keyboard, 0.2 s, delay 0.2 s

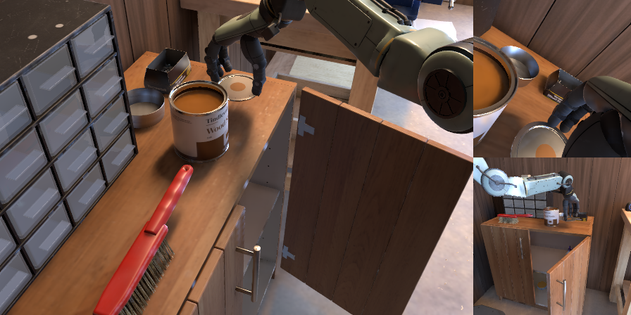R 3 520 800, 0 100 0, -84 0 54, 78, tips 20 9 149, 27 103 150, 5 108 150, -16 100 145. Camera 1398, 0 68 74, 100 -1 0

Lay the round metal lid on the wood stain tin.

> a15 r31 s23 q4 x15 thumb 0 2 0 index 0 -1 0 middle 0 -1 0
